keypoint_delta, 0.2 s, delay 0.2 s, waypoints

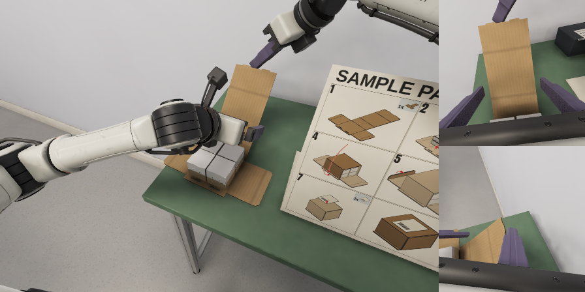R 96 244 534, -41 76 50, 77 0 63, 0. L 40 346 420, 39 57 72, 88 0 -48, 128. Base. Head 14 46. Camera 427, 0 72 69, 100 0 0

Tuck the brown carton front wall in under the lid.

R499501500501502497501502497 L487488489499501498500501499 B500500500
